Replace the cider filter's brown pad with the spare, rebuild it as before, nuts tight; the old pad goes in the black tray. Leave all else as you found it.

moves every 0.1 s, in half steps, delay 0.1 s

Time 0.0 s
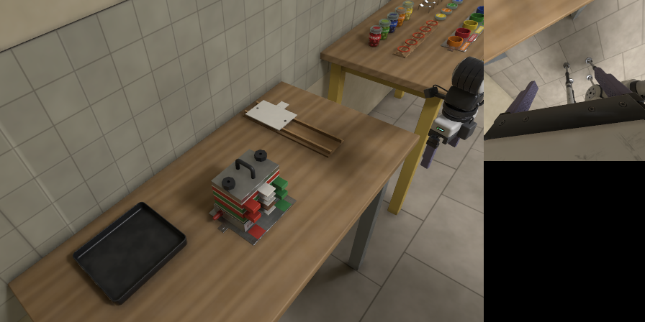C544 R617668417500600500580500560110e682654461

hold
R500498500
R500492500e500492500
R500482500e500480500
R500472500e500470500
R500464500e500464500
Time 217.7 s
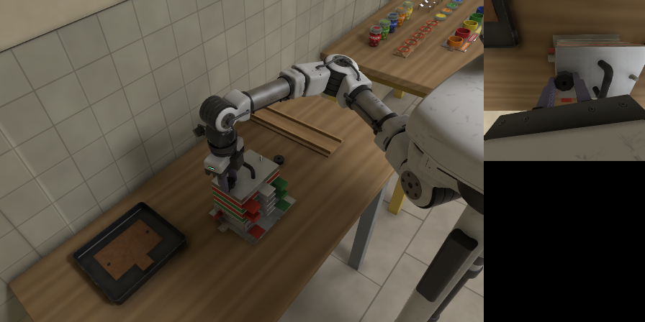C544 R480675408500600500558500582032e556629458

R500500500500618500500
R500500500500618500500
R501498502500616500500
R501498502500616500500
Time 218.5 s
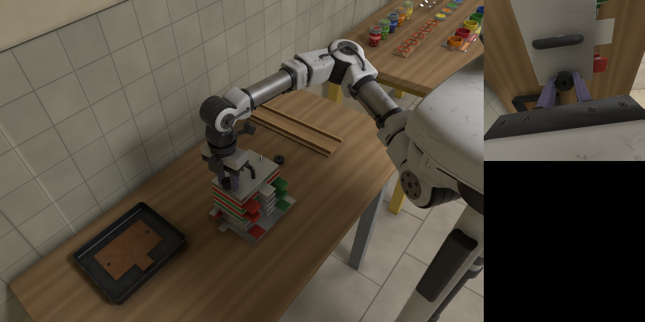C544 R480675408499600500581500441032e557618456

R501498502499618498500
R503498501499618498500
R503498501499618498500e502476492
R503498501499616498500e500500500
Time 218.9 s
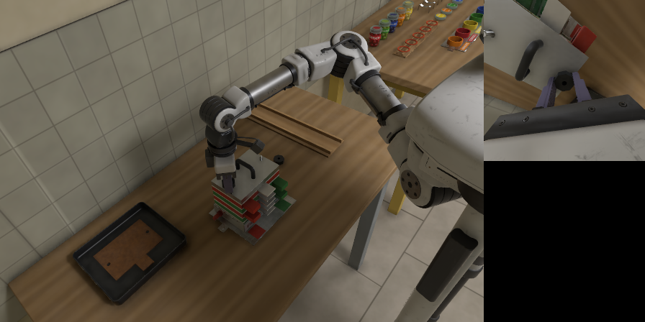C544 R480675408499600500499500400032e558612455

R503498501499616498500
R502498499499618498500e498506501
R502498499499618498500e499508503
R502498499499618498500e500498500
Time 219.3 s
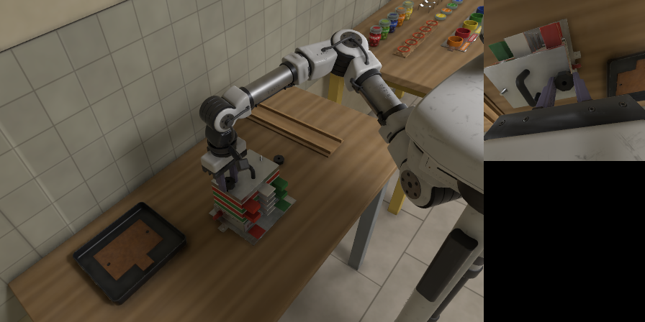C544 R480675408500600500424500435032e558611454

R502498499500618500500e499506503
R502498499500618500500
R502498499500616500500
R502498499500616500500e504472491
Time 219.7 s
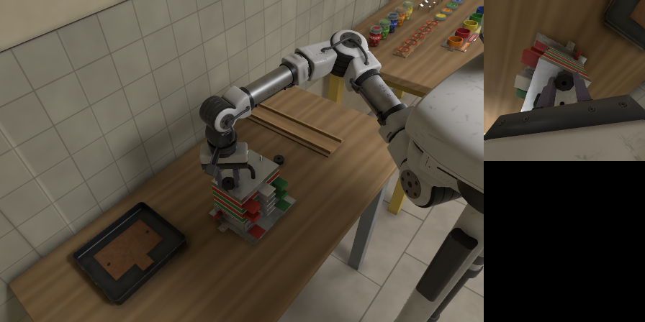C544 R480675408500600500401500514032e558612455

R500498500500592500500
R500498500500548500500
hold
hold
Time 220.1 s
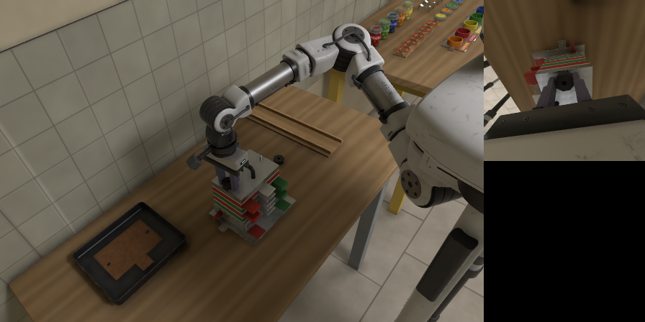C544 R480675408500600500421500561032e559607453

R500498500500500500514
hold
hold
hold
R500498500
